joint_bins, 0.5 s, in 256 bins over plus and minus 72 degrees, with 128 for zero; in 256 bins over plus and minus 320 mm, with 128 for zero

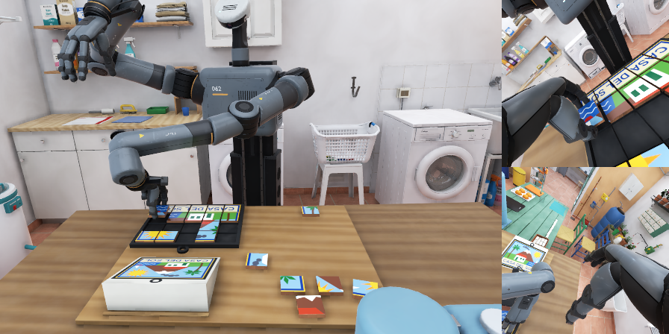R joints 92 79 -52 112 87 -92 55, 562 -201 453, 0 0 -100, 100 0 0, 96, tips 17 -13 122, 29 106 123, 6 107 125, -18 107 121. L joints 79 -5 -57 34 105 -106 -110, 490 -128 57, -14 -4 -99, 96 25 -14, 46, tips 16 -15 123, 26 -77 124, 6 -77 124, -14 -42 56. Torso joints 717. Base. Camera 1251 410 497, -90 -29 -34, -29 96 -3

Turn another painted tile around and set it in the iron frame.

128 128 128 128 128 128 128 255 128 128 128 128 128 128 128 128 128 128 128 128 132 121 122 111 132 130 119 82 128 129 128 128 127 128 128 128 128 128 128 128 128 128 128 128
